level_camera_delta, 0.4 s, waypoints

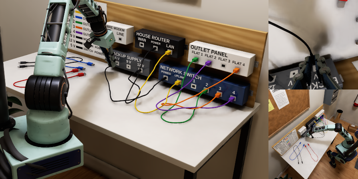R -83 627 1715, 26 90 36, -80 -1 60, 11. Base. Camera 1492, 2 41 91, 100 -4 0

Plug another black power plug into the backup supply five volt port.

R505500510500500500490 B500500500
